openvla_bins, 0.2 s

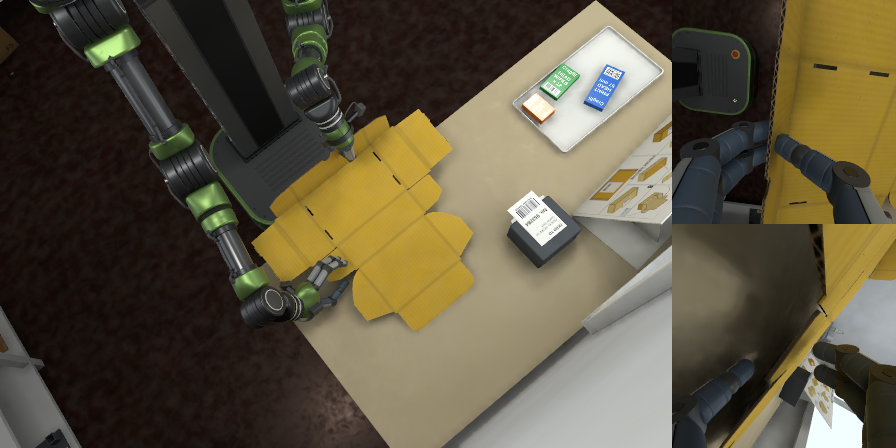R 12 120 1517, 71 -52 48, -16 -78 -61, 52, tips 0 -35 145, 12 34 146, -12 34 147. L 15 -171 1499, 12 27 95, 64 71 -28, 0, tips 0 -1 141, 12 -15 145, -12 -15 146. Base. Camera 2334, -14 -31 -94

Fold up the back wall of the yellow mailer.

140 112 131 127 125 119 106 128 128 128 128 128 128 128 128 128 128 128 128 128 128 128 0 128 128 128 128 128 128 128 128 128 128 128 128
